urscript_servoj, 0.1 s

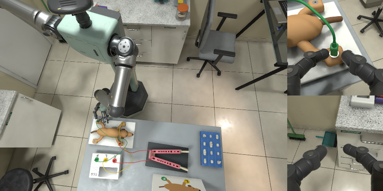R joints 3 110 -104 134 -56 -43 3, -226 -555 254, -75 -39 -53, -47 88 1, 23, tips 0 -21 145, 23 103 129, 0 19 147, -23 102 129. L joints 68 11 -131 107 -56 -91 -90, 457 59 73, 84 -4 -54, -8 -99 -6, 17, tips 0 18 143, 23 -80 144, 0 -16 146, -23 -80 144. Torso joints 883. Base. Camera 504 537 1263, -29 -16 -94, -37 93 -4
servoj([0.0558, 1.9277, -1.8217, 2.3434, -0.9775, -0.7448, 0.0447]) # right
rq_move(209) # right
set_thumb([0.000, -0.021, 0.145]) # right
set_index([0.023, 0.103, 0.129]) # right
set_middle([0.000, 0.019, 0.147]) # right
set_ring([-0.023, 0.102, 0.129]) # right
servoj([1.1790, 0.1889, -2.2854, 1.8665, -0.9694, -1.5897, -1.5709]) # left
rq_move(221) # left
set_thumb([0.000, 0.018, 0.143]) # left
set_index([0.023, -0.080, 0.144]) # left
set_middle([0.000, -0.016, 0.146]) # left
set_ring([-0.023, -0.080, 0.144]) # left
set_torso([0.883])
set_base([0.000, 0.000, 0.0000])

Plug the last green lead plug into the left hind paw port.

servoj([0.0556, 1.9244, -1.8225, 2.3419, -0.9776, -0.7459, 0.0468]) # right
servoj([1.0845, 0.3345, -2.1126, 2.0156, -0.9757, -1.7186, -1.7608]) # left
rq_move(215) # left
set_thumb([0.000, 0.020, 0.143]) # left
set_index([0.023, -0.090, 0.139]) # left
set_middle([0.000, -0.018, 0.146]) # left
set_ring([-0.023, -0.090, 0.138]) # left
set_torso([0.884])
set_base([0.000, 0.000, 0.0004])
